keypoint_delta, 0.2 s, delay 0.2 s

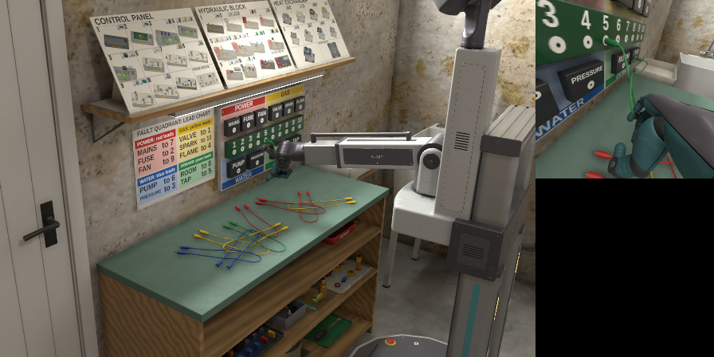R 36 916 2313, -44 87 21, 47 2 88, 21, tips 17 21 105, 17 77 106, 6 37 87, -8 31 78, -18 32 70. Base. Camera 1027, 1 37 93, 100 -2 0

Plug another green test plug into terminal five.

R488569470498497489485497485t500500500i499495499m500500500r500500499l500500500 B500500500
